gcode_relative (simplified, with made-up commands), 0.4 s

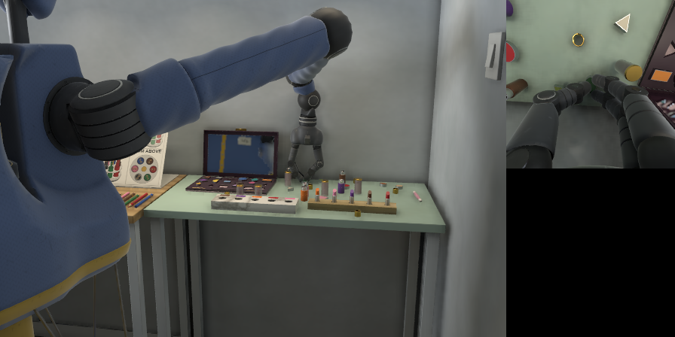R 920 -249 29, -1 5 -100, -39 92 5, 0, tips 0 -10 176, 15 11 178, -15 12 178. Base. Camera -599 -966 459, 83 51 -24, 52 -86 -1

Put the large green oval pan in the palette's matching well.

G91 G1 X-16.5 Y-3.8 Z45.4
M100 (thumb) 0.0 -5.3 3.0
M100 (index) 0.0 4.1 2.4
M100 (middle) 0.0 3.0 2.0
